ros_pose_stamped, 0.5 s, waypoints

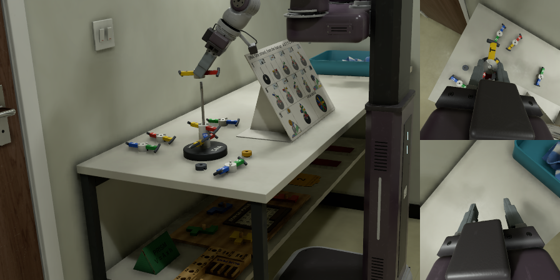R 275 -559 1004, 46 -37 -80, -63 -78 0, 60. L 288 421 1052, 56 18 -81, 29 -96 -1, 30. Base. Camera -517 1851 1350, 46 -84 -29, -88 -47 -6
right_pose: {position: {x: 0.2754, y: -0.5586, z: 1.0045}, orientation: {x: 0.896, y: -0.317, z: 0.295, w: 0.105}}
right_gripper: {position: 0.0597}
left_pose: {position: {x: 0.2884, y: 0.4207, z: 1.0519}, orientation: {x: -0.941, y: -0.136, z: -0.307, w: 0.049}}
left_gripper: {position: 0.0295}
base: {forward: 0.0000, left: 0.0000, turn_left: 0.000}

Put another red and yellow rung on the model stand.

right_pose: {position: {x: 0.2753, y: -0.5585, z: 1.0045}, orientation: {x: 0.896, y: -0.317, z: 0.295, w: 0.105}}
left_pose: {position: {x: 0.2926, y: 0.4097, z: 1.0451}, orientation: {x: -0.945, y: -0.136, z: -0.294, w: 0.048}}
left_gripper: {position: 0.0000}
base: {forward: -0.0002, left: 0.0001, turn_left: 0.000}
